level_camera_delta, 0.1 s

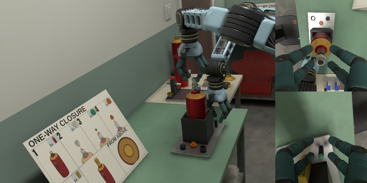R 258 622 1232, 0 100 0, 75 0 -66, 28, tips 19 -22 131, 19 22 131, -19 22 131, -19 -22 131. L 153 392 1133, 0 100 0, -90 0 44, 31, tips 19 24 131, 19 -24 131, -19 -22 130, -19 22 130. Base. Camera 673, -5 35 94, 99 14 0

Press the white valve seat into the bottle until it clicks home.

R500500500500500500501t500500500i500500500m500500500r500500500 L500491500500500500499t500500500i500500500m500498501r500501501 B500500500
